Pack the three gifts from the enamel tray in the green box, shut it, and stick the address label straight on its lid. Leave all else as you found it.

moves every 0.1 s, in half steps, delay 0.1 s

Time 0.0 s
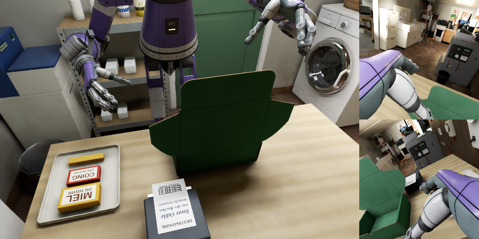C540 R454590392587547484483498401096t515488623i521606624m504606625r487607622e407590495 L552548373460568438424512563096t515512623i521394624m504394625r487393622e603562454

hold
B504503503
B515509510
B526515518
B529517520
B522514515
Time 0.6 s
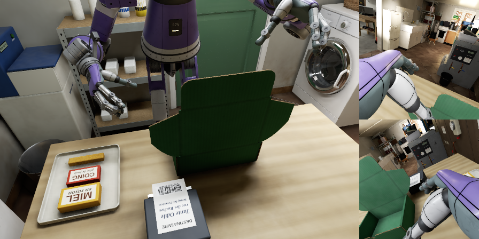C540 R463590385587547487486498401096t515488623i521606624m504606625r487607622e411590488 L561548369462568437421512561096t515512623i521394624m504394625r487393622e607562453

hold
hold
hold
hold
hold
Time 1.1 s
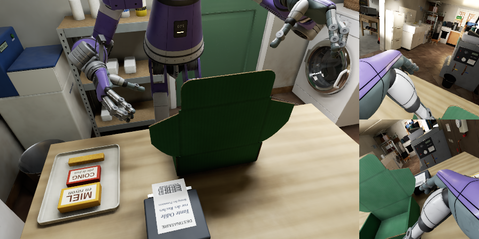C540 R467590381587547489488498401096t515488623i521606624m504606625r487607622e415590481 L566548367463568436420512559096t515512623i521394624m504394625r487393622e613562451

hold
hold
hold
hold
R518494497499492507500t500501501i500499501m500498500r500498500 L494520511509516485500t500499500i500501500m500502500r500502500
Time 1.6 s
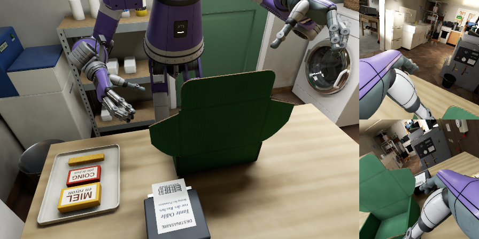C540 R468590381587547489488498401096t515488623i521606624m504606625r487607622e415590481 L566548367463568436420512559096t515512623i521394624m504394625r487393622e613562451

R536486493498484516500t500507501i500493501m500493500r500493500 L488538523519532468500t500493501i500507501m500507500r500507500
R544484492498480520500t500511501i500488501m500488500r500488500 L485548530524544459500t500489501i500512501m500512500r500512500
R542488491499480522500t500514501i500486501m500488500r500488500 L485550530524546459500t500485501i500514501m500512500r500512500
R536492493498480525500t500513500i500488500m500488500r500488500 L487550532524548459500t500487500i500512500m500512500r500512500
R530498494497480528500t500512500i500489500m500488500r500488500 L490550533522550460500t500488500i500511500m500512500r500512500
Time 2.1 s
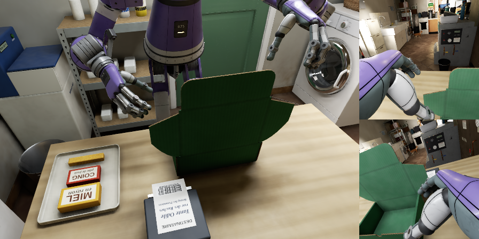C540 R477588379580560500503496400076t515501624i521591626m504593625r488593622e411590469 L563559374470587460448520583076t515498624i521409626m504407625r488406622e617558456

R525502493495480528500t500513500i500490500m500488500r500488500 L495548535520554461500t500487500i500511500m500512500r500512500
R521506493494482531500t500513500i500489500m500488500r500488500 L497546534517556464500t500487500i500512500m500512500r500512500
R512510493493484534500t500501500i500500499m500499500r500495500 L501544532516558467500t500489500i500512500m500512500r500512500
R502512490493486534500t500508499i500495499m500498499r500495500 L503542532514558468500t500491500i500505500m500511500r500510500
R495516489492488536500t500499500i500497500m500497500r500498500 L505540533511558469500t500498500i500506500m500505500r500505500
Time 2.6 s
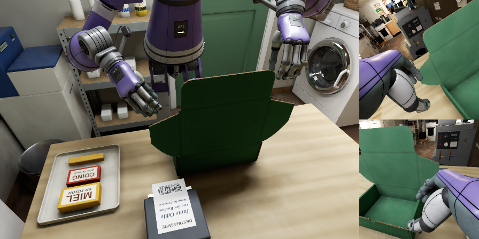C540 R481590378559580508520495402049t515515624i521579625m504580625r488578622e406587453 L563572384488598486501514599039t515480624i521427626m504426625r488425622e622551463

R488520488491490539500t500503500r500496500 L508536529508560473500t500498500m500503500r500503500
R478522483490492542500t500502500i500497500m500496500 L512536528506564473500t500499500
R463524481489492544500t500508499i500496499 L513534525502566475500t500490498i500505499m500504499
R448524476487496547500t501519496i500489498m500495499 L515530520497566477500t500499500i500501500m500501500
R436524473486498549500t500501500i500499500m500499500 L519524514492566482500t500500501i500499500
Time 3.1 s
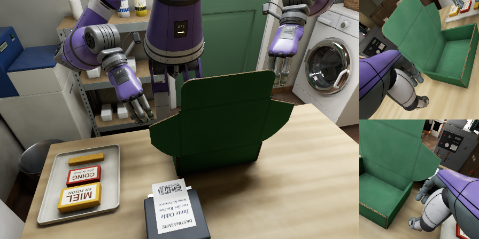C540 R474596374526597504530496405036t515523624i521572625m504575625r488574622e402582442 L566581391507599492555503583026t515473624i521433625m504432625r488430622e624545470

R423522468483500551500t500494501i500503501m500499500 L525520507488564483500t500503500
R409520465481504552500 L529518501482562484500t500501500
R396516466481508552500 L531514491476560484500
R386514468479510553500 L534510483472554486500
R385510471479510548500 L536506472471548488500
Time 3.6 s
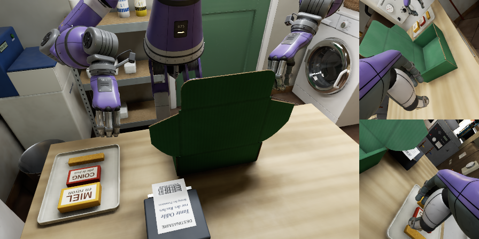C540 R449601365480597489529495404037t515521624i521573625m504573625r488574622e395573439 L573586391512595471591501542030t515476624i521431625m504431625r488430622e626540476

R396508475481510543500 L537502469473540488500
R437504486490506526500 L523500477482524493500
R476502495496502511500
hold
R500500500
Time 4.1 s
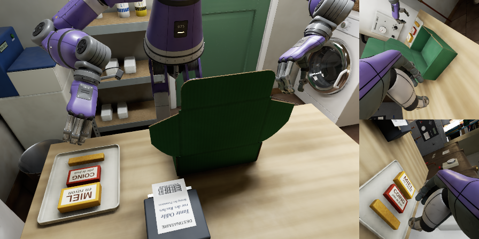C540 R430602360456588480526491404038t515520624i521573625m504573625r488574622e389567444 L579586385509588454598500519030t515476624i521431625m504431625r488430622e626540477

R500506500
R496534500500502500500
R492566501499502498500
R493578503
R493572503
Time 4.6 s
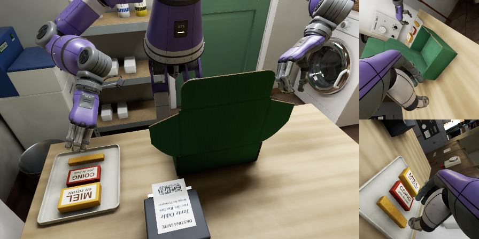C540 R429611360457588481525491403038t515520624i521573625m504573625r488574622e391569446 L579586385509588454598500520030t515476624i521431625m504431625r488430622e626540477

R496560502
R500548500
R500536500
R500526500
R500514500
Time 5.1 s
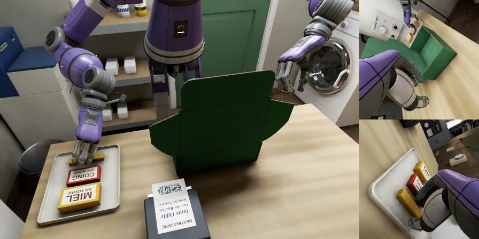C540 R429624360457588480525491404038t515520624i521573625m504573625r488574622e394575450 L579586385509588454598500520030t515476624i521431625m504431625r488430622e626540477

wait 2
R500502500
Rt500503500i500497500m500498500r500497500
R500500500500502500500t500508500i500492500m500493500r500491500
R500500500t500512500i500488500m500489500r500488500
Rt500511500i500488500m500489500r500489500
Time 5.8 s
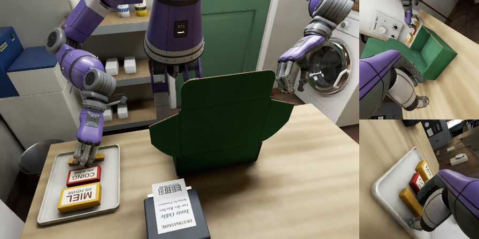C540 R429625360457588481524491403032t515523624i521570625m504571625r488570622e395576450 L579586385509588454598500520030t515476624i521431625m504431625r488430622e626540477

Rt500508500i500495500m500496500r500494500
Rt501500499i500499499m500501500r500496500
Rt501505498i500497498m500500499
Rt501509497i500494498m500498499
Rt501511497m500497499
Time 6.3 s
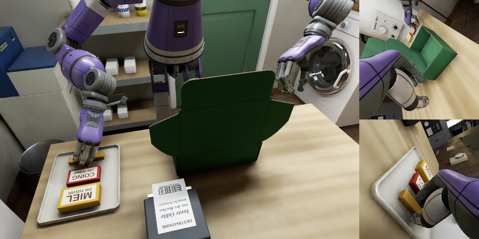C540 R429625360457588481524491403019t515529624i521563625m504564625r488559622e395576450 L579586385509588454598500520030t515476624i521431625m504431625r488430622e626540477

Ri499493498m500497499
Rm500496499r500499500
hold
hold
R500470500
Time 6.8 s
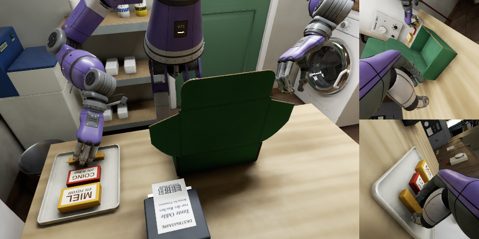C540 R429625360456588481524491403017t515530624i521563625m504563625r488558622e395576450 L579586385509588454598500520030t515476624i521431625m504431625r488430622e626540477

R504442500500498500500
R526428504500488500500
R552434510500474500500
R572442515500462500500e481468476
R581450515500454500500
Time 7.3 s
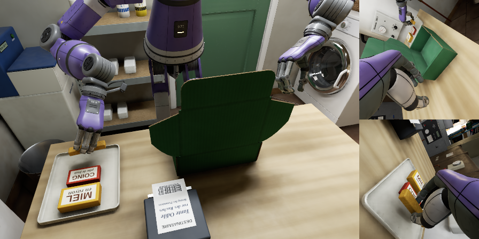C540 R434613361458588477532490406017t515530624i521563625m504563625r488557622e392571448 L579586385509588454598500520030t515476624i521431625m504431625r488430622e626540477

R583460516500450500500
R585462516500448500500
R589464519500448500500
R593466519500450500500
R598468521502448499500
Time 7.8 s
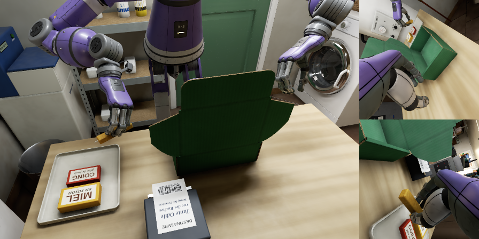C540 R456602365472588461569491429017t515530624i521563625m504563625r488557622e389565440 L579586385509588454598500520030t515476624i521431625m504431625r488430622e626540477

R602472519502448499500
R604480519502448499500
R603488517501450497500
R605496511499448498500
R605504505500450500500
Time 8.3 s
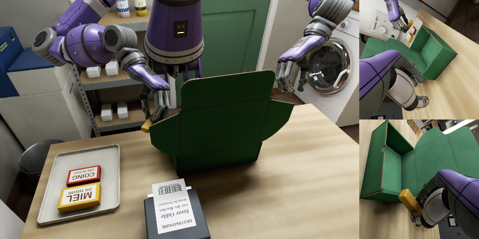C540 R483595370492588453594491467017t515530624i521563625m504563625r488557622e398570428 L579586385509588454598500520030t515476624i521431625m504431625r488430622e626540477

R605514501502450499500
R603522497502450499500
R599536492499454498500
R590552492499462498500t500510498
R563576490500476500500
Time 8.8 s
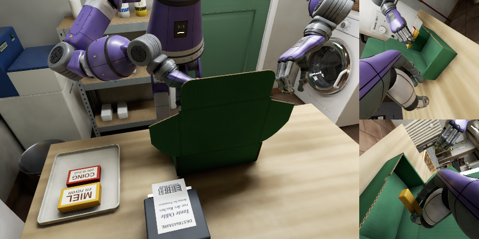C540 R511600370513588454599491511017t515530624i521563625m504563625r488557622e415576413 L579586385509588454598500520030t515476624i521431625m504431625r488430622e626540477

R540596492500486500500
R517594493500492500500
R503576497
R498554496
R498540501
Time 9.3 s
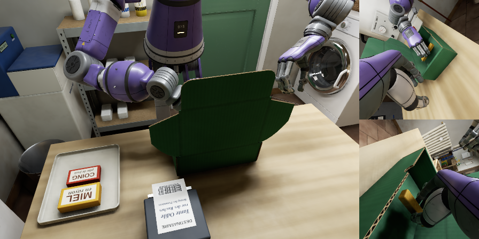C540 R521621368519588456597491524017t515530624i521563625m504563625r488557622e423582413 L579586385509588454598500520030t515476624i521431625m504431625r488430622e626540477

R500520500
hold
hold
R500500500t500507498i500495499m500497499
R500494500t500502500i500498500m500499500
R498472501t500499500i500501500m500501500r500501500
